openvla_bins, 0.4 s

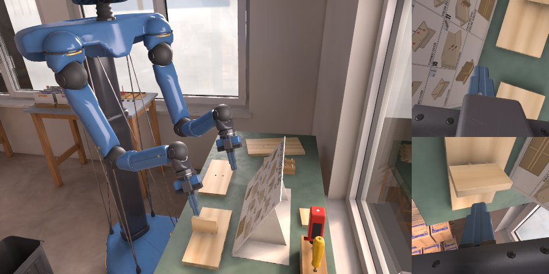R -33 264 1081, 31 95 -7, 95 -32 -7, 0. L 113 122 1226, 20 98 -2, -95 20 24, 0. Base. Camera 1648, -6 -89 -46

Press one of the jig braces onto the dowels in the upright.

121 125 129 88 35 99 0 103 179 70 112 144 167 0 128 128 128
